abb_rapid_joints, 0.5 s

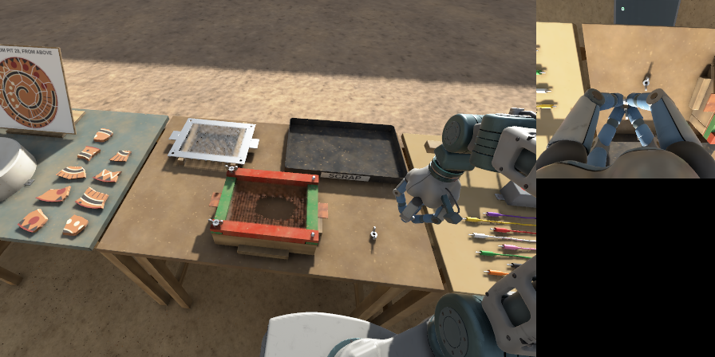R joints 61 -65 -3 123 -1 59 -45, 429 -127 123, 0 1 -100, 66 75 1, 13, tips 0 -16 158, 16 0 158, 0 16 157, -16 0 158. Torso joints 523. Base. Head 9 50. Camera 15 174 691, 64 10 -77, 16 -99 0
MoveAbsJ [61.3,-64.5,-2.6,122.9,-0.7,59.4,-44.9], vmax, fine, tool0;
g_MoveTo 12.7;
Set_thumb [0.0,-15.7,157.7];
Set_index [15.8,0.0,157.8];
Set_middle [0.0,16.0,157.5];
Set_ring [-15.7,0.0,157.8];
Set_torso [522.7];
Set_base [0.0,0.0,0.0];
Set_head [9.0,50.0];

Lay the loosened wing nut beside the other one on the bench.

MoveAbsJ [62.0,-63.3,8.2,131.9,0.1,39.8,-45.9], vmax, fine, tool0;
g_MoveTo 0.3;
Set_thumb [0.0,-7.7,153.7];
Set_index [1.9,0.0,150.6];
Set_middle [0.0,3.7,151.0];
Set_ring [-1.7,0.0,150.3];
